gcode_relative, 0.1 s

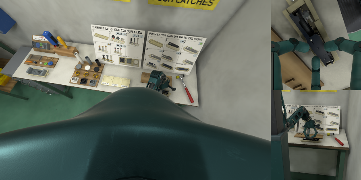R 392 -183 24, -10 0 -100, -39 92 4, 31, tips 0 -23 136, 23 13 137, -19 11 136. Camera 86 2 774, 37 1 -93, 3 -100 0

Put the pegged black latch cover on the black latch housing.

G91 G1 X0.0 Y0.0 Z0.0 A0.0 B0.0 C0.0 S32.6
